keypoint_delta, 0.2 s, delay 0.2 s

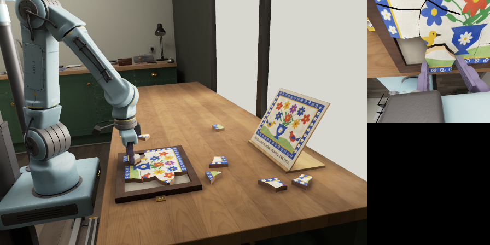R -196 349 801, 0 100 0, 33 0 -94, 48. Base. Camera 397, -2 30 95, 100 5 0

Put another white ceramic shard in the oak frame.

R502507500501501494497501506
